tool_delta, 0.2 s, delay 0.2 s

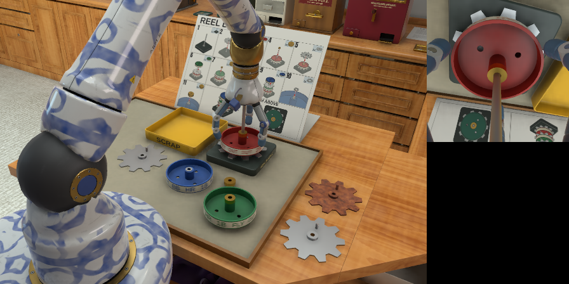R 77 491 845, 0 100 0, -67 0 74, 107, tips 0 -63 147, 53 31 147, -53 30 147. Base. Camera 572, 0 53 85, 100 -1 0

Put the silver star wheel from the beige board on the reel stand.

R500500499500500500509t500496500i504502500m496503500 B500500500
